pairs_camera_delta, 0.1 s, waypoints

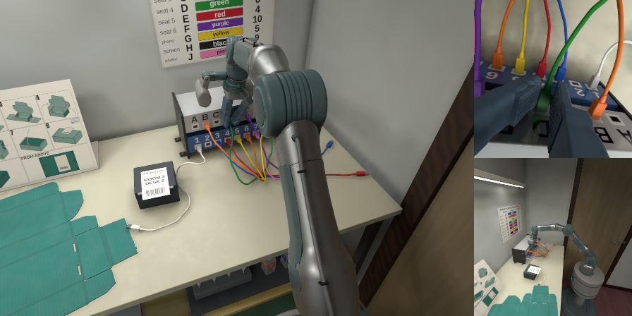R -32 -117 1010, -17 69 70, -93 12 -35, 15. Base. Camera 724, -2 -75 -67

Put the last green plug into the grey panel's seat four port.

position x=-2 y=-7 z=-17 rotation rx=-0.1 ry=+0.1 rz=+0.0 | base forward=+0 left=+1 turn_left=+0.0
